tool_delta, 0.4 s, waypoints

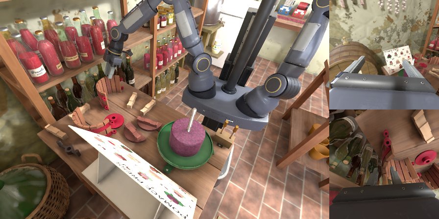R -271 547 774, -34 91 -24, 59 0 -81, 34. L 517 239 324, -87 7 -48, -47 14 87, 110. Base. Camera 1439, 5 72 69, 100 -7 0

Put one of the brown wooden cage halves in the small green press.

R500500524500500500500 L500500500
